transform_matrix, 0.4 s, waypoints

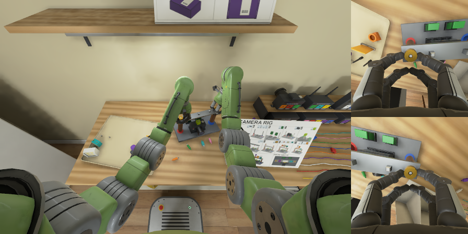R 618 -270 1018, 0 -1 -100, 49 -87 1, 24, tips 18 -18 146, 18 22 148, -18 6 142, -18 -8 142. L 545 -36 1018, 2 1 -100, 21 -98 -1, 24, tips 18 21 147, 18 -18 146, -18 -7 142, -18 7 143. Base. Head 0 52. Camera 110 -2 1609, 61 0 -79, 0 -100 0
right matrix: 0.872 0.490 -0.003 0.618 0.490 -0.872 -0.014 -0.270 -0.009 0.011 -1.000 1.018; gripper: 0.024; thumb: 0.018 -0.018 0.146; index: 0.018 0.022 0.148; middle: -0.018 0.006 0.142; ring: -0.018 -0.008 0.142
left matrix: 0.979 0.205 0.015 0.545 0.205 -0.979 0.015 -0.036 0.018 -0.011 -1.000 1.018; gripper: 0.024; thumb: 0.018 0.021 0.147; index: 0.018 -0.018 0.146; middle: -0.018 -0.007 0.142; ring: -0.018 0.007 0.143
base: 0.000 0.000 0.000
head: 0.001 0.909

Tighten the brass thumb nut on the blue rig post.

right matrix: 0.729 0.685 -0.002 0.621 0.684 -0.729 -0.012 -0.272 -0.010 0.007 -1.000 1.027; gripper: 0.035; thumb: 0.018 -0.024 0.146; index: 0.018 0.027 0.147; middle: -0.018 0.021 0.145; ring: -0.018 -0.021 0.145
left matrix: 0.904 0.426 0.010 0.548 0.426 -0.904 0.020 -0.039 0.017 -0.014 -1.000 1.025; gripper: 0.035; thumb: 0.018 0.027 0.146; index: 0.018 -0.024 0.146; middle: -0.018 -0.021 0.145; ring: -0.018 0.021 0.145
